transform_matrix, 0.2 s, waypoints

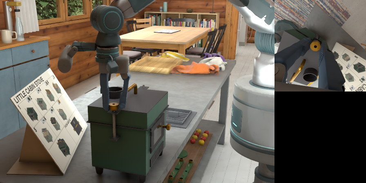R 615 340 259, 0 -1 -100, 100 2 0, 28. Base. Camera 479 1291 590, 5 -96 -29, -100 -5 0
matrix: -0.017 1.000 0.003 0.615 1.000 0.017 -0.006 0.340 -0.006 0.003 -1.000 0.259; gripper: 0.028
base: 0.000 0.000 0.000

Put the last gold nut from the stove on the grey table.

matrix: -0.525 0.851 -0.002 0.612 0.851 0.525 0.003 0.347 0.003 0.000 -1.000 0.259; gripper: 0.001
